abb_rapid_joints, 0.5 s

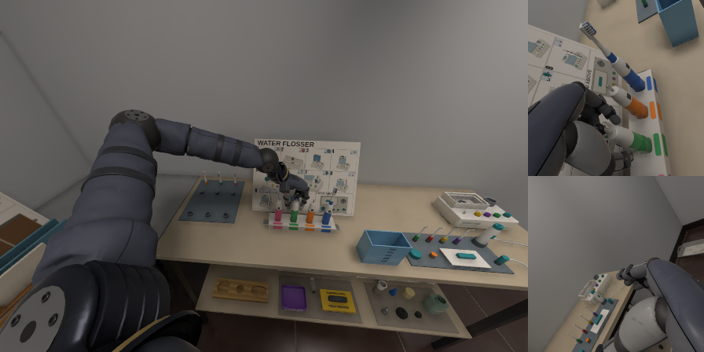R joints -36 32 77 129 99 -57 54, 338 -471 290, 71 67 -21, 69 -72 3, 96, tips 15 -12 123, 21 106 124, 4 106 125, -13 107 122, -28 104 102. L joints 116 55 -131 105 94 -30 10, 557 222 110, 1 -1 -100, -79 62 -2, 21, tips 15 -22 124, 16 -71 126, 6 -43 74, -10 -41 66, -22 -39 59. Torso joints 639. Base. Head 36 36. Camera 121 51 566, 66 47 -59, 58 -81 0
T_ROB_R: MoveAbsJ [-36.4,31.7,77.2,129.4,98.8,-56.6,54.0], vmax, fine, tool0;
T_ROB_R: g_MoveTo 96.0;
T_ROB_R: Set_thumb [14.9,-12.0,123.1];
T_ROB_R: Set_index [21.1,105.6,124.2];
T_ROB_R: Set_middle [3.9,106.3,125.3];
T_ROB_R: Set_ring [-12.5,106.7,121.6];
T_ROB_R: Set_little [-28.1,104.4,102.2];
T_ROB_L: MoveAbsJ [116.2,54.5,-131.3,105.3,93.8,-30.1,9.7], vmax, fine, tool0;
T_ROB_L: g_MoveTo 20.6;
T_ROB_L: Set_thumb [15.3,-21.8,124.1];
T_ROB_L: Set_index [15.7,-71.5,125.8];
T_ROB_L: Set_middle [6.0,-43.4,73.9];
T_ROB_L: Set_ring [-10.2,-40.6,65.7];
T_ROB_L: Set_little [-21.8,-39.4,59.2];
Set_torso [638.6];
Set_base [0.0,0.0,0.0];
Set_head [35.6,35.9];

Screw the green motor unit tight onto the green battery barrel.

T_ROB_R: MoveAbsJ [-36.4,31.7,77.1,129.3,98.8,-56.6,53.9], vmax, fine, tool0;
T_ROB_L: MoveAbsJ [108.7,52.7,-119.9,114.0,56.0,-56.1,75.3], vmax, fine, tool0;
T_ROB_L: g_MoveTo 20.8;
T_ROB_L: Set_thumb [15.4,-21.0,124.1];
T_ROB_L: Set_index [15.6,-71.2,125.8];
T_ROB_L: Set_middle [5.7,-43.7,73.9];
T_ROB_L: Set_ring [-10.3,-40.6,65.2];
T_ROB_L: Set_little [-21.6,-39.0,59.3];
Set_head [35.5,35.9];
